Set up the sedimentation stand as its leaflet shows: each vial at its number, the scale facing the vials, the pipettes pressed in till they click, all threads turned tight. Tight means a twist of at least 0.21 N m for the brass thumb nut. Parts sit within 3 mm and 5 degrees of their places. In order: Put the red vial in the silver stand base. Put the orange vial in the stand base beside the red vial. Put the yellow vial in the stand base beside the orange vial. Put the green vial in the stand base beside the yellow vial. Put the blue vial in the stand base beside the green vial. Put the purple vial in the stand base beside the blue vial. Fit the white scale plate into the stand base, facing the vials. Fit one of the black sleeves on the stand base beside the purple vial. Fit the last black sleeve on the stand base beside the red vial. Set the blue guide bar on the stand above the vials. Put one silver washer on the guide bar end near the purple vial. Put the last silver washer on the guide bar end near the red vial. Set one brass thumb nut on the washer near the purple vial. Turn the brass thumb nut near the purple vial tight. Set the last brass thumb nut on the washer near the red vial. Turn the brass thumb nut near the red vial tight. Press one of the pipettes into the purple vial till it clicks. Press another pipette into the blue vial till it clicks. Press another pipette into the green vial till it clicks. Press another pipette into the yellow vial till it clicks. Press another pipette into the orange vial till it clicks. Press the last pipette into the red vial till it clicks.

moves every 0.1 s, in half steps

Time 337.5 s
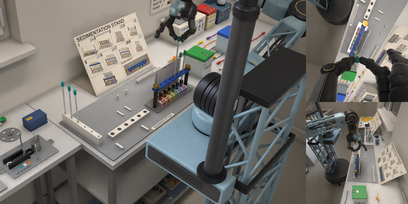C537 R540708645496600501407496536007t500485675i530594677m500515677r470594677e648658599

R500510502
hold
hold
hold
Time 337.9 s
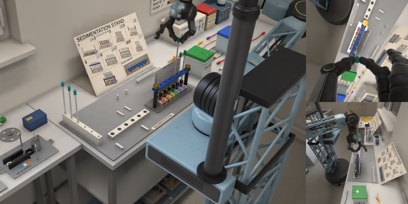C537 R540709646496600501407496536007t500485675i530594677m500515677r470594677e648658599

R500514498t500512495i500501499m500480491r500501499
R500534498t500517493m500473487
R500558500t500518492m500472486e506534506
R498572500e508544508
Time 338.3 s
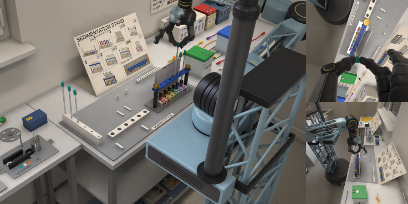C537 R540718646496600501407496536006t500485675i530595676m500514677r470595676e649661599

R500576500e508548508
R500566500
R500548498
R500530500
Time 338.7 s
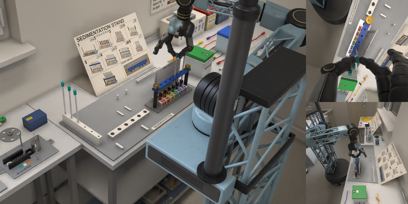C537 R540730646496600501407496536006t500485675i530595676m500514677r470595676e650669600

R500516500
R500512500
R500510500
R500510498
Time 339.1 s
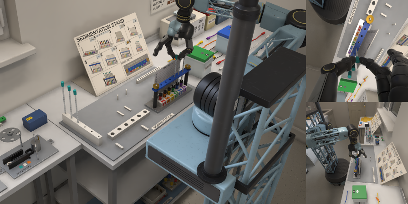C537 R540732646496600501407496536005t500486675i530595676m500515677r470595676e650669600

R500512500
R500514500e502514502
R500512500
hold
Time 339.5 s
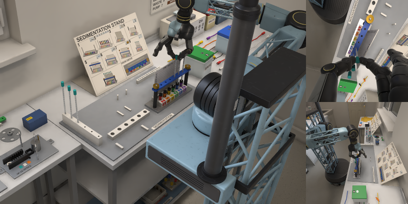C537 R540732646496600502407495536005t500486675i530595676m500515677r470595676e650670600

hold
R500506498t500513495i500499500m500478490r500499500
R500502500500498500500t500504498i500499500m500492497r500499500
R500502500t500499500i500501500m500499500r500501500
R500500500500496500500i500501500m500501500r500501500
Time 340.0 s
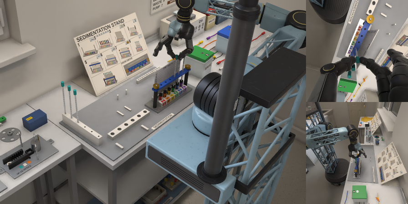C537 R540732646495600502406495535008t500484675i530595676m500516677r470595676e650670600

Rt500499500
R500496498
R500486498t500497500m500502500
R500474498t500491500i500509495m500507500r500509495
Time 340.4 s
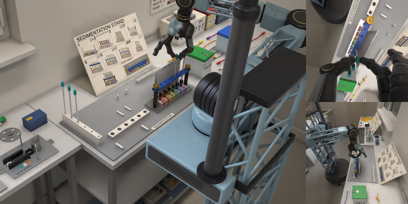C537 R540730646495600501406495534012t500482675i530596676m500518677r470596676e650669600

R498468498500498500500t500490500i500517491m500508500r500517491e496488500
R490470495t500493501i500517490m500505501r500517490e492490504
R469480482498494500500i500516490r500516490e479490517
R446490465500490498500i500513490r500513490e466486528
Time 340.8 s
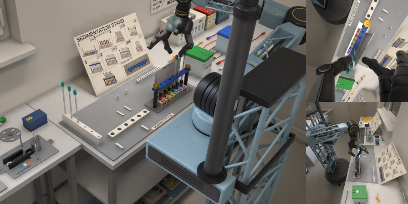C537 R536725643495600501405495531027t500474676i530617663m500525678r470617663e648667601

R421496451500486498500i500510492r500510492e450486541
R409498443500484498500e441486548
R402498440498482500500i500505496r500505496e429486552
R402502438498482500500i500505496r500505496e423490553
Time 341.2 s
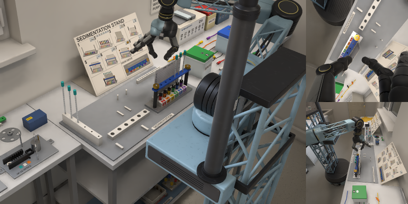C537 R518725631497600500402497520027t500474676i530623659m500524678r470623659e636664610

R404502440500482500500i500503497r500503497e419490551
R404502440500482500500e413488549
R402500438500482500500i500502498e407486548
R402500438500484500500r500503497e403490546
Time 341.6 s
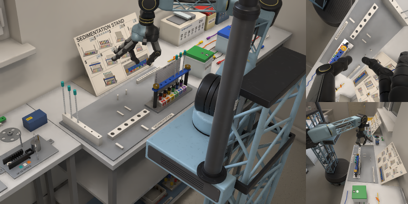C537 R499725619498600500400498507027t500474676i530622659m500524678r470622660e618661620

R402502440498484500500e398490542
R404502440498482500500r500504496e394488536
R404502440500482500500e390490533
R404502438500482500500e387494529
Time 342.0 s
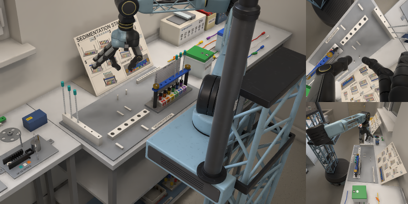C537 R479725606499600500400499495027t500474676i530623659m500524678r470622659e597658628

R402500438500482500500r500503497e383496525
R402500440500482500500e383496519
R402502440500484500500r500503497e383496513
R404502440500484500500e382498507
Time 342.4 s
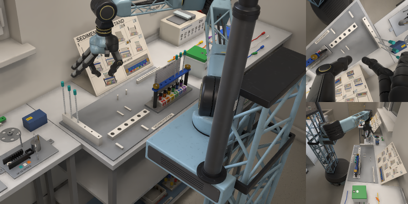C537 R459726594500600500401500483027t500474676i530623659m500524678r470621660e572657632

R404502440500482500500e382500501
R406502439500482500500e386502497
R415504445500484500500r500503497e395502492
R427504454500488502500e413502489
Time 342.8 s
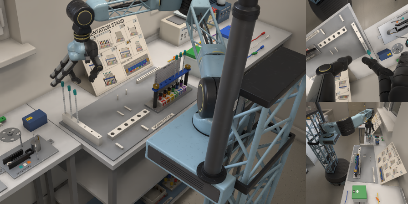C537 R441726582501600500404501472027t500474676i530623659m500524678r470620661e548657631

R444506465500490502500e435502490
R460508474500492502500r500503497e453506493
R479516485e474510498
R494524494r500503497e490516503
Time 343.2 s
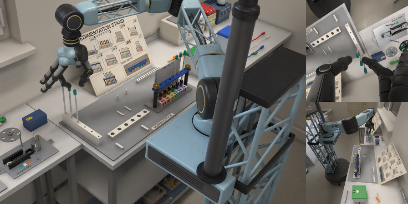C537 R434729577501600500405501467027t500474676i530623659m500524678r470619662e537657629

R500520500r500503497
Rr500503497
R500502500r500503497
hold
hold
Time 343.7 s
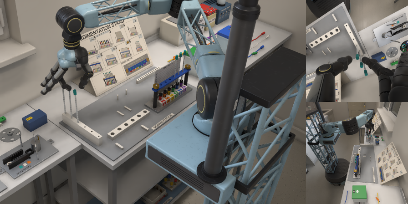C537 R434731577500600500405500467027t500474676i530623659m500524678r470616664e537659630

R498508502t500504500i500502498m500496500r500509492
R496516502t500505500m500494500r500509492
R494526502t500505500
R496530500t500505500i500502498m500494500
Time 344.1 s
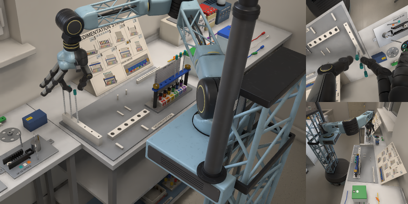C537 R433734578500600500405500467018t500478676i530622659m500520678r470620661e536660630

R498524500t500505500m500494500e496514502
R500516500t500505500m500494500e498512502
Rt500505500m500494500e498510502
Rt500502499m500496498
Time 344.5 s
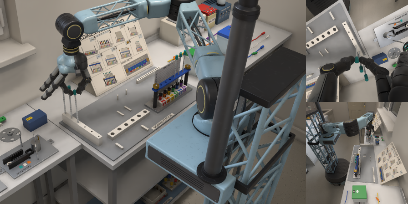C537 R433737578500600500405500467009t500482676i530622660m500515679r470620661e536662630

Rt500505497i500501499m500490495r500502498
Rt500510495i500497503m500484492r500498501
Rt500511495i500493506m500482492r500494504
R500500500i500492506m500483493r500494505
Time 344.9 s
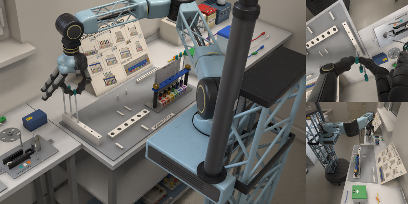C537 R433738578500600500405500467007t500483675i530618663m500513678r470614666e536663630

Ri500492506r500496503
Ri500493505
Rt500510496i500493504r500498501
hold
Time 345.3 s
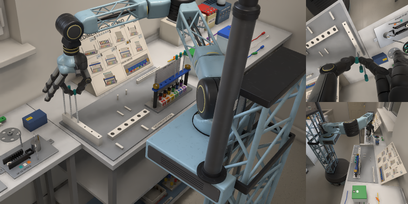C537 R433738578500600500405500467007t500483675i530608670m500513678r470609670e536663630

Ri500496502r500498501
R500492500i500493504r500496502
R500476500i500493504r500495503
R500458500r500495503
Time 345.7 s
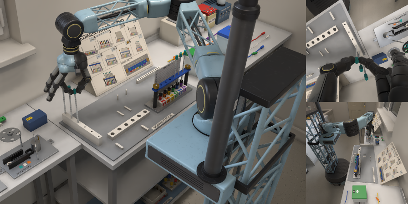C537 R433736578500600500405500467007t500483675i530601674m500513678r470605672e536661630

R500442500i500497501r500495502e506472494
R504442500e506476494
R508454502i500498501r500497501
R528468504500504500500i500497501r500495502
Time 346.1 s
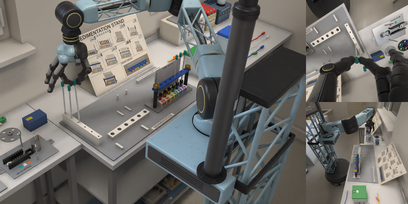C537 R434725578500600500405500467007t500483675i530598675m500513678r470599674e538656629

R557474509500510500500e558480505
R587472513500514500500e589484509
R603470520498516500500e611484508
R610468524498518500500e622482503
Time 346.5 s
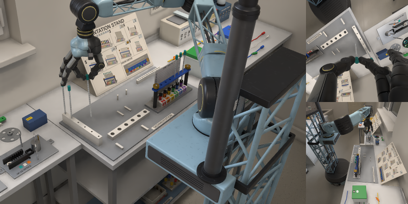C537 R449719580499600500403499475007t500483675i530595676m500513678r470595676e554652630

R614466527500518500500e628484496
R612466533500518500500e632486488
R610464538500518500500e631490482
R607462544498520500500e631492476
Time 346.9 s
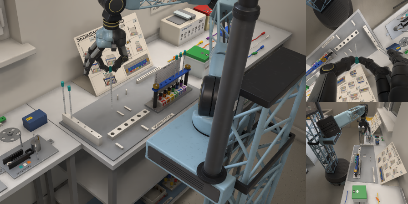C537 R471713587497600501401497488007t500483675i530595676m500513678r470595676e581650628

R605462546498520500500e628496470
R601464552500520500500e624500465
R599466556500518500500e618506461
R598466562500518500500e612508457
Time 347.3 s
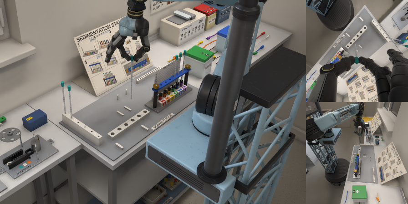C537 R492705597496600501400496502007t500483675i530595676m500513678r470595676e607650622

R596466568500520500500e605508454
R592470573500520500500e595510452
R589474575500520500500e585512453
R587476581502520500500e576514455
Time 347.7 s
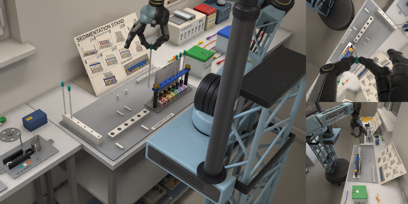C537 R511699612495600501401495515007t500483675i530595676m500513678r470595676e628653613

R583480585502518500500e566514458
R579488587502518500500e556516463
R573496590500518500500e548518469
R565504584502518500500e535518478
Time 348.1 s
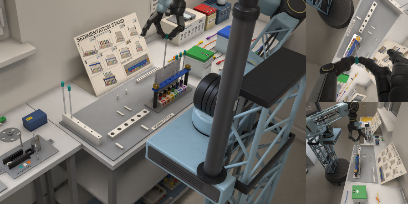C537 R527696629494600501404494528007t500483675i530595676m500513678r470595676e640657605

R552512573502514500500e527514482
R535520554502510500500e516516491
R520524533e508516498
R509524516502502498500e506514500
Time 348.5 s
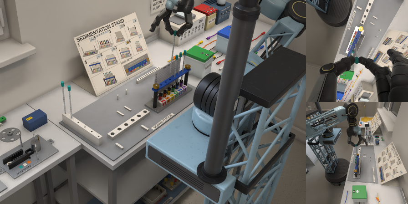C537 R535699641494600502407494535007t500483675i530595676m500513678r470595676e645661603

R502514506
hold
R498502500
hold
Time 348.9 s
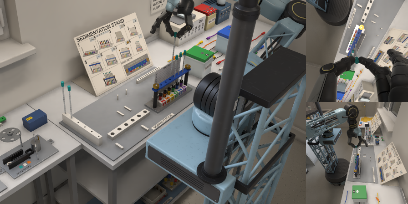C537 R535701642495600503407494535007t500483675i530595676m500513678r470595676e645662603

hold
hold
R498500498
R496504494
R496506492502500498500
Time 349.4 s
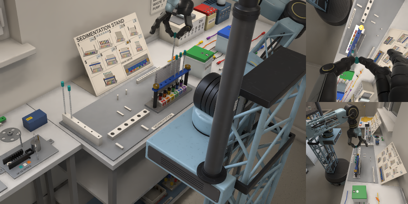C537 R535702641495600503407494535007t500483675i530595676m500513678r470595676e645662603

R496508492
R498508494
R498510496
R500510496
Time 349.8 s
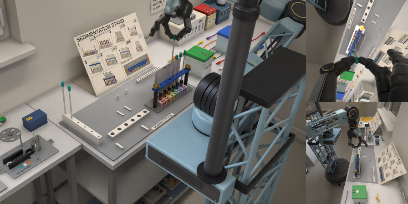C537 R534704640496600504407495535007t500483675i530595676m500513678r470595676e645661603

R500510494
R500510494
R500508496
R498508498
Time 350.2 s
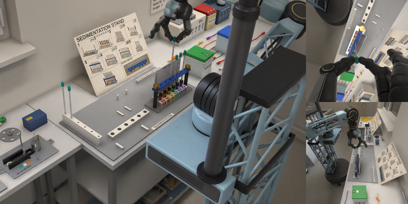C537 R534706639496600504407495535007t500483675i530595676m500513678r470595676e645662603

R498510500e500512504
R500512500
R500512500
R500510500
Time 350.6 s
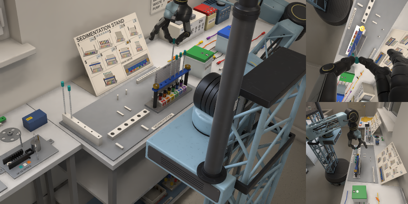C537 R534708639496600504407495535007t500483675i530595676m500513678r470595676e645664603

R500510500
R500508500
R500504500
hold
hold
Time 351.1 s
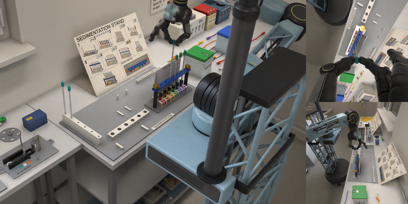C537 R534709639496600504407495535007t500483675i530595676m500513678r470595676e645665603

hold
R500516498t500512495m500480490
R500534500t500517493i500501500m500472486e502522504
R500558500t500518492m500471485e508536504
R500572500i500499500e508542504
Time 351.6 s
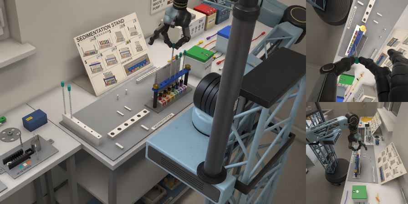C537 R534716640496600504407495535006t500483675i530596676m500513677r470595676e646668604

R500576498e510542501
R500566500e508538502
R500546500e504528502
R500530500
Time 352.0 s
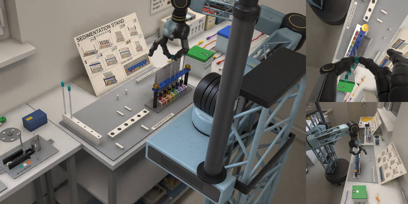C537 R534729639496600503407495535006t500484675i530594676m500513677r470595676e647676604

R500518498
R500514498
R500510500
R500508500
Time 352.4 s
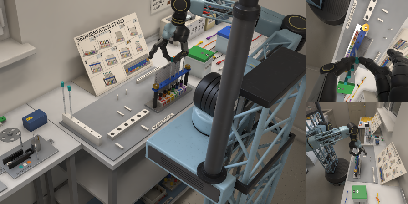C537 R534732639495600504407495535005t500484675i530594676m500513677r470595676e648677604

R500510500
R500512500
hold
hold
R500506500t500509497m500485494
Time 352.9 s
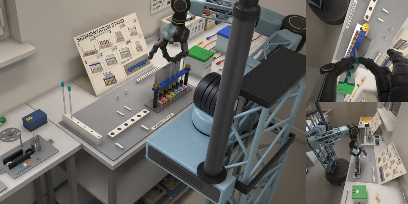C537 R534732639495600504407494535005t500484675i530594676m500513677r470595676e648677604

R500502500t500499500m500499500
R500500500500498500500m500501500
Rt500499500
R498500498500498500500
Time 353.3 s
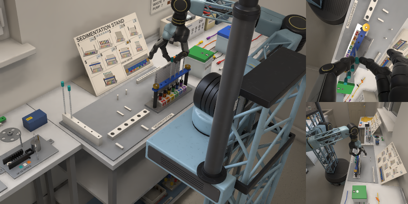C537 R534732639495600504406494534010t500482675i530594676m500515678r470595676e648677604

R498496498500498500500t500499500i500502499m500501500r500502499e500508502
R498484500t500495500i500504498m500505500r500504498
R500472500500498500500t500490501i500517491m500509500r500515492
R496466498i500520489r500520488
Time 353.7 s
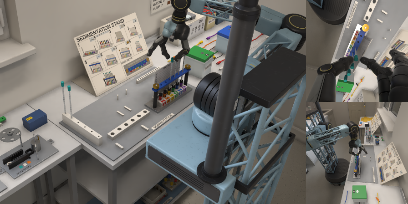C537 R534728639495600504406494533022t500476675i530605671m500521678r470605671e647676604

R488470493500498500500t500496500i500516490m500504500r500519488
R461476482500494500500t500499500i500513491r500513490e471482522
R434484468498488498500i500510492r500509493e450488541
R409492457498484498500i500508494r500506495e429486554
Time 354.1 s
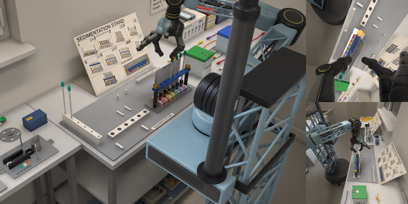C537 R525724635496600503404495528027t500474676i530621660m500524678r470622659e642672608

R399496450498482498500e415486559
R395498446500482498500i500502498e411480557
R393498446500482500500r500501499e403486556
R393500448498480500500e397484552
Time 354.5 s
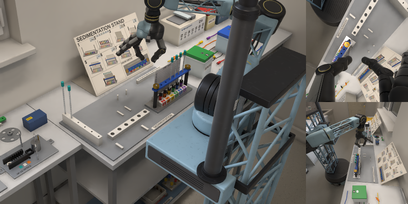C537 R503723624497600502401496515027t500474676i530624657m500524678r470624657e623668620

R393502448498480500500e393488548
R393502448500482500500e388490545
R393502446500482500500e384494541
R393502446498482500500e382494535
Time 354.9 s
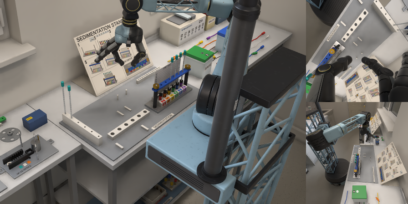C537 R482724613498600501400498502027t500474676i530624657m500524678r470625657e600666629

R393504448498480500500e381496529
R393504446500480500500e379496523
R393504446500482500500e377498517
R393504446500482500500e374496509
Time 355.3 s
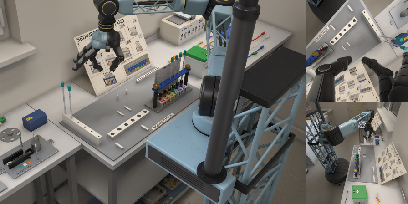C537 R460725602499600500401499489027t500474676i530624657m500524678r470625657e575664634

R395504448500482500500e376500503
R395504448500480500500e378500497
R395506448500482500500e381502493
R403506452500484500500e391504488
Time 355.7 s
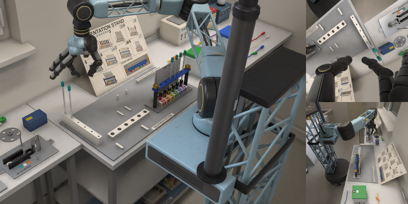C537 R439726591500600500403500476027t500474676i530624657m500524678r470625657e549664633

R415504457500486500500e405504486
R436506468500488500500e427506486
R453508477500490502500
R475518487
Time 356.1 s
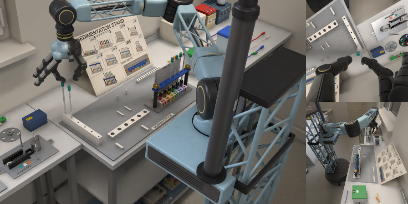C537 R426727585501600500405501468027t500474676i530624657m500524678r470625657e533665630

R490522497
R498520500
R500510500
R502504500
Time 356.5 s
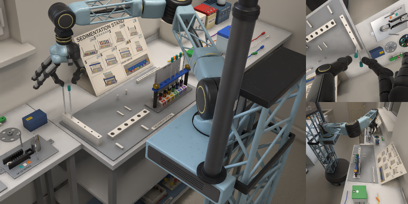C537 R425731584500600500405500468027t500474676i530624657m500524678r470625657e532666630

hold
hold
hold
R502506498t500501500m500499500e498512502
R504516498t500504500m500495500
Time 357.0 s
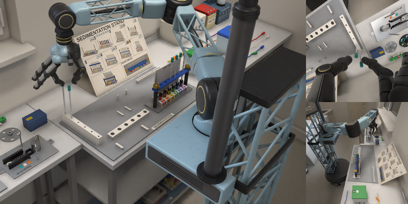C537 R426731585500600500405500468026t500474676i530624657m500524678r470625657e532667630

R504526498
R502528498t500504500m500495500
R502524498t500504500m500495500
R500516500t500504500m500495500
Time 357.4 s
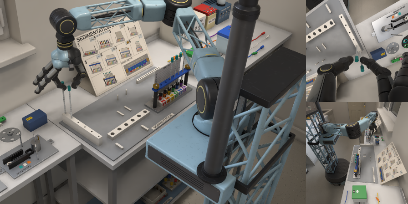C537 R426736584500600500405500468016t500478675i530624657m500518678r470625657e532669631

Rt500504500m500495500
R500502500t500504500m500495500
Rt500501500m500499500
Rt500503499i500498502m500494497r500498502
Rt500507497i500494505m500488494r500493506
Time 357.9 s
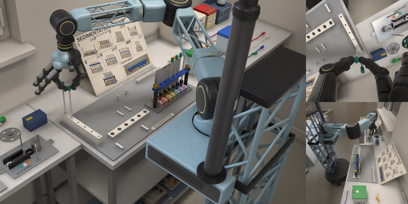C537 R426737584500600500405500468009t500481676i530624657m500514678r470624657e532670631

Rt500510495i500493506m500483492r500493506
Rt500510496i500492506m500484493r500492506
Ri500492506r500492506
Ri500492506r500492506
